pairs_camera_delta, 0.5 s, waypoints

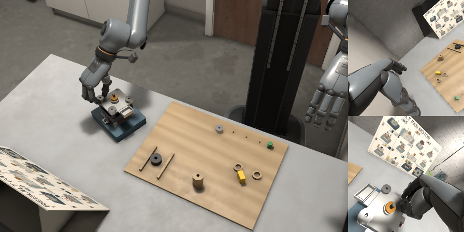R -236 -60 1256, 3 63 77, -75 53 -40, 14, tips 12 30 123, 25 59 124, 6 62 124, -13 40 58. L 359 -28 946, 3 64 77, 55 -65 52, 96, tips 17 13 122, 29 -106 123, 6 -107 125, -18 -107 121. Base. Camera 1038, -3 -64 -77

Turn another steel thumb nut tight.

R: position x=-1 y=-1 z=+1 rotation rx=+0.7 ry=+10.3 rz=+12.7 grip=-14 thumb thumb_x=+11 thumb_y=+31 thumb_z=-12 index index_x=-1 index_y=-15 index_z=-6 middle middle_x=+0 middle_y=-16 middle_z=-7 ring ring_x=+0 ring_y=+3 ring_z=-2 | L: position x=-1 y=+0 z=+0 rotation rx=-0.1 ry=+0.0 rz=+0.0 | base forward=+0 left=+0 turn_left=+0.0
